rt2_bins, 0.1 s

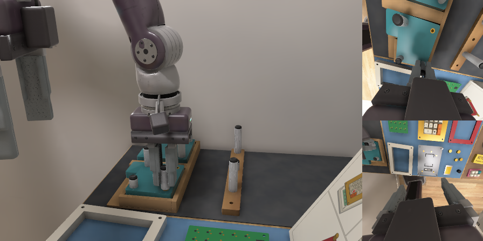R 307 -214 1087, 0 0 -100, 0 -100 0, 94. L 446 -16 910, 0 0 -100, 98 -20 0, 15. Camera 456 -548 1203, 4 94 -34, 100 -5 -3

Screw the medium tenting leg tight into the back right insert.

0 128 128 128 128 128 128 0 128 128 128 128 128 86 255
